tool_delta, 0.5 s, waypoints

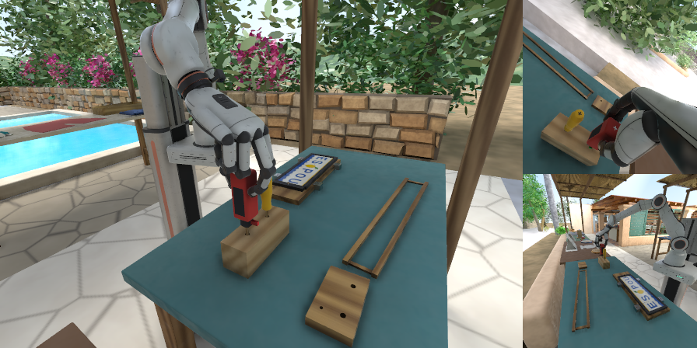R -44 220 474, 0 100 1, 84 0 -54, 37, tips 21 38 176, 33 96 178, 9 96 177, -14 57 92, -30 56 82. Base. Camera 419, -1 39 92, 100 4 0

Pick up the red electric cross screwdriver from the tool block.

R501500457500500500485t503527492i498484496m499485495r500501492l500502494 B500500500
